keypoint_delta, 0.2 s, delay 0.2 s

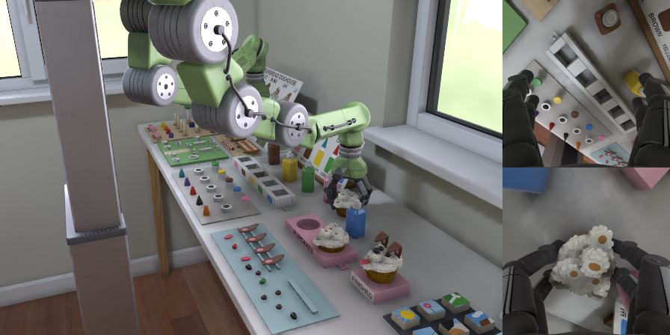R 257 612 1228, 0 100 0, -87 0 50, 50, tips 18 -34 146, 18 32 146, -18 31 146, -18 -31 146. L 5 476 1566, 0 100 0, 94 0 -34, 126, tips 18 74 147, 18 -74 147, -18 -74 147, -18 74 147. Base. Camera 639, -1 37 93, 100 2 0

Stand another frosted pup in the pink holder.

R500495499486501508513501493t500503500i500495499m500496499r500504499 L500500500500500500500500500 B500500500
